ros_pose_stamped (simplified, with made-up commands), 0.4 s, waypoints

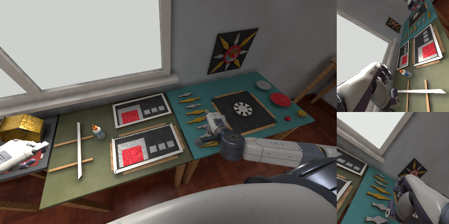R 419 -311 171, 41 -11 -91, 88 -23 42, 15, tips 17 26 106, 17 68 108, 7 43 74, -10 41 66, -21 39 59. L 439 355 243, 42 0 -91, -51 82 -24, 15, tips 17 -26 106, 17 -68 107, 7 -43 74, -9 -40 66, -21 -39 59. Base. Camera 124 -26 725, 59 -19 -78, -30 -95 0
right_pose: {position: {x: 0.4190, y: -0.3110, z: 0.1707}, orientation: {x: 0.773, y: 0.597, z: 0.130, w: 0.171}}
right_gripper: {position: 0.0150}
right_thumb: {thumb_x: 0.0168, thumb_y: 0.0256, thumb_z: 0.1064}
right_index: {index_x: 0.0173, index_y: 0.0678, index_z: 0.1075}
right_middle: {middle_x: 0.0066, middle_y: 0.0433, middle_z: 0.0741}
right_ring: {ring_x: -0.0095, ring_y: 0.0405, ring_z: 0.0659}
right_little: {little_x: -0.0210, little_y: 0.0393, little_z: 0.0591}
left_pose: {position: {x: 0.4393, y: 0.3545, z: 0.2429}, orientation: {x: -0.291, y: 0.932, z: -0.066, w: 0.206}}
left_gripper: {position: 0.0150}
left_thumb: {thumb_x: 0.0170, thumb_y: -0.0256, thumb_z: 0.1063}
left_index: {index_x: 0.0172, index_y: -0.0678, index_z: 0.1075}
left_middle: {middle_x: 0.0066, middle_y: -0.0434, middle_z: 0.0743}
left_ring: {ring_x: -0.0095, ring_y: -0.0398, ring_z: 0.0664}
left_little: {little_x: -0.0211, little_y: -0.0391, little_z: 0.0594}
base: {forward: 0.0000, left: 0.0000, turn_left: 0.000}

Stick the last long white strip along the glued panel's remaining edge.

right_pose: {position: {x: 0.4180, y: -0.3092, z: 0.1718}, orientation: {x: 0.773, y: 0.597, z: 0.130, w: 0.173}}
right_thumb: {thumb_x: 0.0168, thumb_y: 0.0257, thumb_z: 0.1064}
right_index: {index_x: 0.0170, index_y: 0.0686, index_z: 0.1076}
right_middle: {middle_x: 0.0066, middle_y: 0.0434, middle_z: 0.0738}
right_ring: {ring_x: -0.0096, ring_y: 0.0404, ring_z: 0.0655}
right_little: {little_x: -0.0207, little_y: 0.0393, little_z: 0.0592}
left_pose: {position: {x: 0.5424, y: 0.2611, z: 0.1851}, orientation: {x: -0.426, y: 0.896, z: -0.097, w: 0.086}}
left_gripper: {position: 0.0151}
left_thumb: {thumb_x: 0.0169, thumb_y: -0.0259, thumb_z: 0.1063}
left_index: {index_x: 0.0177, index_y: -0.0669, index_z: 0.1077}
left_middle: {middle_x: 0.0066, middle_y: -0.0434, middle_z: 0.0741}
left_ring: {ring_x: -0.0095, ring_y: -0.0403, ring_z: 0.0662}
left_little: {little_x: -0.0213, little_y: -0.0396, little_z: 0.0589}
base: {forward: 0.0000, left: 0.0007, turn_left: 0.000}
